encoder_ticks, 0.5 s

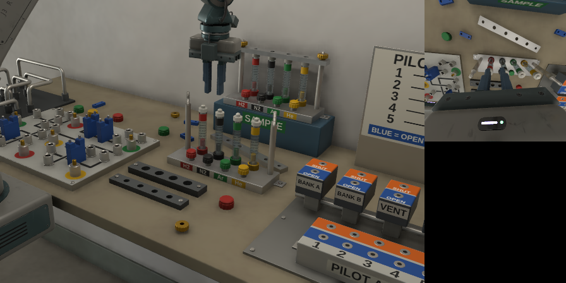R joints 19 29 -15 84 8 68 -46, 546 -270 1035, 1 0 -100, 18 -98 0, 20. Torso joints 490. Base. Camera -357 -849 1369, 77 49 -40, 55 -83 3
2262,2382,1876,2999,2143,2818,1527,20,490,0,0,2048

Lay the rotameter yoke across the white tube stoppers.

2358,2522,1997,2819,2086,2850,938,39,490,0,0,2048
